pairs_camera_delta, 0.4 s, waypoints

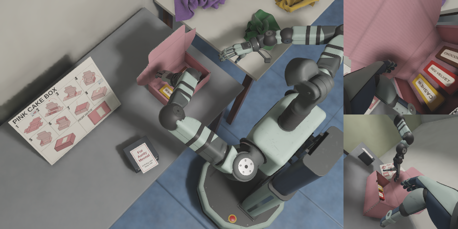R 261 -246 1636, -56 45 69, -78 -1 -63, 81, tips 13 -11 103, 17 89 104, 3 89 106, -11 90 102. L -7 -139 1633, -2 39 92, 71 65 -26, 81, tips 13 26 94, 18 -104 94, 3 -105 96, -11 -105 92. Base. Camera 1585, 2 -38 -93

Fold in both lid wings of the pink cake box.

R: position x=-35 y=-22 z=-9 rotation rx=+10.3 ry=+0.1 rz=-14.5 grip=-6 thumb thumb_x=+0 thumb_y=+8 thumb_z=+1 index index_x=+0 index_y=-10 index_z=+1 middle middle_x=+0 middle_y=-5 middle_z=+0 ring ring_x=+0 ring_y=-7 ring_z=+0 | L: position x=-9 y=-6 z=-16 rotation rx=-0.9 ry=+4.8 rz=+18.2 thumb thumb_x=+0 thumb_y=-6 thumb_z=+4 index index_x=+0 index_y=+6 index_z=+5 middle middle_x=+0 middle_y=+7 middle_z=+5 ring ring_x=+0 ring_y=+5 ring_z=+4 | base forward=+0 left=+0 turn_left=+0.0
